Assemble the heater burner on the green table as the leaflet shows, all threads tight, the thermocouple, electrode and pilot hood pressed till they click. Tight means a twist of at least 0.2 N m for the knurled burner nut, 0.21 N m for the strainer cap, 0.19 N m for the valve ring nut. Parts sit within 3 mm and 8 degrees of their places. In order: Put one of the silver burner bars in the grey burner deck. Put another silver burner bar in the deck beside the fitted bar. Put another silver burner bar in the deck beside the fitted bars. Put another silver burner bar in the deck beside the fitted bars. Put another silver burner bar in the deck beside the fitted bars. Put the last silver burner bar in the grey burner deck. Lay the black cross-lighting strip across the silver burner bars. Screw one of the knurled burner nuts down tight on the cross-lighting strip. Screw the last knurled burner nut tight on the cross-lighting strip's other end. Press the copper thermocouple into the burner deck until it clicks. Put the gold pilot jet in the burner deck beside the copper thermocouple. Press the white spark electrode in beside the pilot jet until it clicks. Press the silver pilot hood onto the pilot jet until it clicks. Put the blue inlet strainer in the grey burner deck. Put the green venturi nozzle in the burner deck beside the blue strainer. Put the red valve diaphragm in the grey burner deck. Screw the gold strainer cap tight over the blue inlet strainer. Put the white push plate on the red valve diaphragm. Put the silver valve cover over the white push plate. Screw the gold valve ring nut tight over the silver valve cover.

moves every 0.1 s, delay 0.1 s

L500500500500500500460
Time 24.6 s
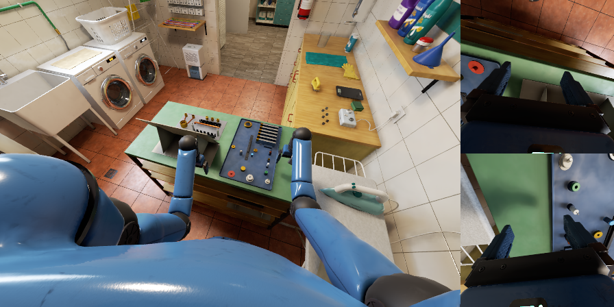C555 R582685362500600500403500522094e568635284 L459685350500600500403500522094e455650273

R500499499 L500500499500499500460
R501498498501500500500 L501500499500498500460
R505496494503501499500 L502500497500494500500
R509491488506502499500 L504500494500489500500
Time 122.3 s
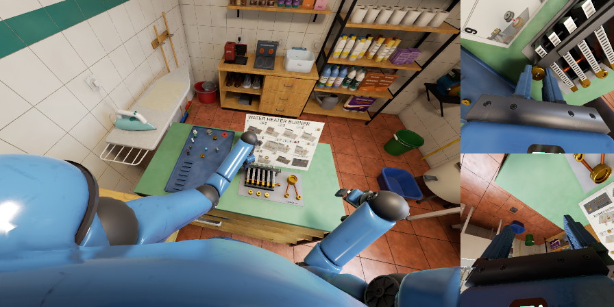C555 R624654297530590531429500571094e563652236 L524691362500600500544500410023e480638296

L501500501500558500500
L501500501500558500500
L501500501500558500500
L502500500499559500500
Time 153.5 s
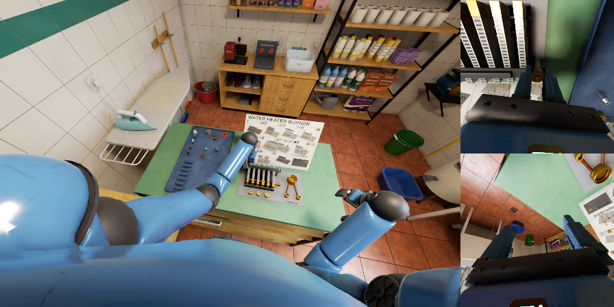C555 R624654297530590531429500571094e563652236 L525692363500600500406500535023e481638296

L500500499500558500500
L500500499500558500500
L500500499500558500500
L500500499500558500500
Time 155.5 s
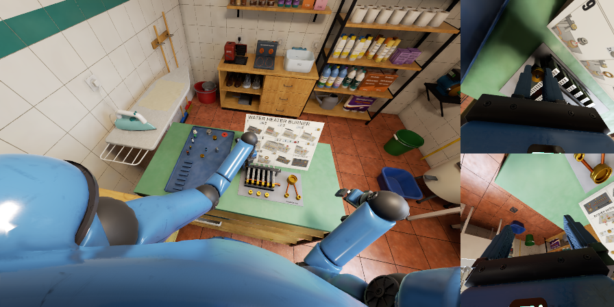C555 R624654297530590531429499571094e563652236 L525693363500600500593500537024e480638296

hold
hold
L500498500
L499491500
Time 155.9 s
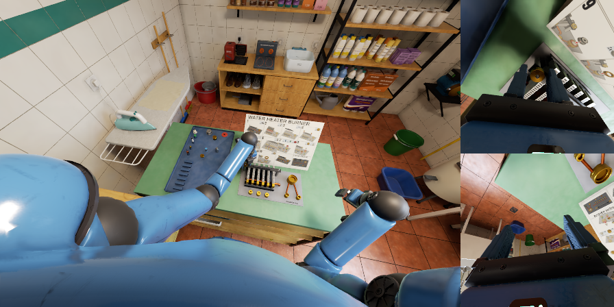C555 R624654297530590531429499571094e563652236 L525693363500600500593500537038e480638296

L497484501500498500500
L490484504500489500500
L481488507500479500500
L467496513499465500500
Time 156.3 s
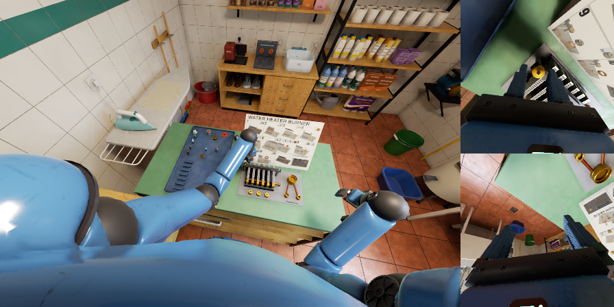C555 R624654297530590531429499571094e563652236 L523687363500600500590499543038e480638296

L456501517499453500500
L450505519500446501500
L449507520500444501500
L448508521500444500500
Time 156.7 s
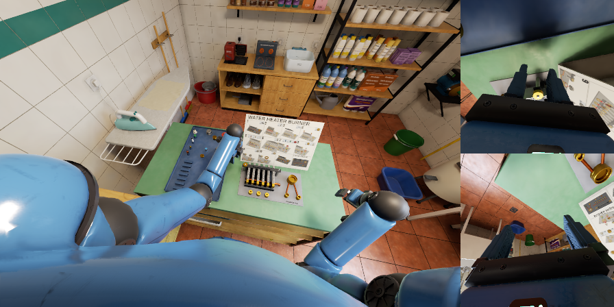C555 R624654297530590531429499571094e563652236 L505687370500600500545500590038e473639298

L449508520500444500500
L449508520500444501500
L448508520500444501500
L449508519500445501500
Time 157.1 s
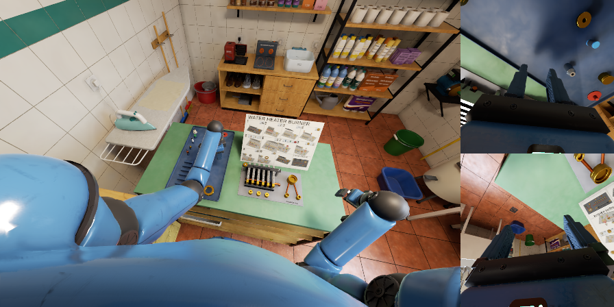C555 R624654297530590531429499571094e563652236 L485690378501600500471501596038e464639302

L452508519501447501500
L460507516501455500500
L469506512500466500500
L481503508500479501500
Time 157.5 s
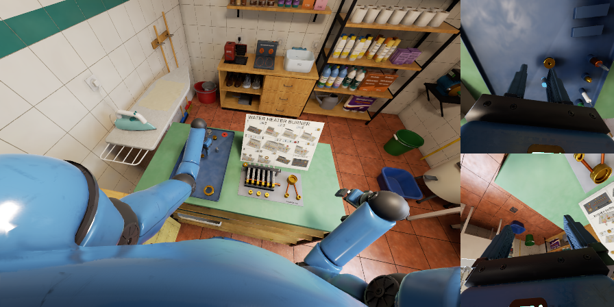C555 R624654297530590531429499571094e563652236 L462695387500600500408500538038e457636307

L491501503501490501500
L497500501501496500500
hold
hold
